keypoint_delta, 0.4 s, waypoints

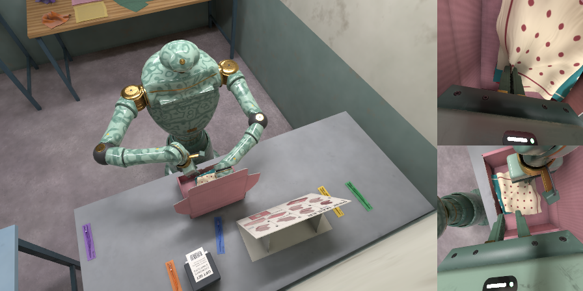R -95 1053 553, 33 93 14, 38 0 -93, 23. L 33 1208 522, 1 100 -4, -37 4 93, 3. Base. Camera 2039, 1 84 55, 100 -1 0

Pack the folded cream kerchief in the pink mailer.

R500500500 L502486506500500503503499495
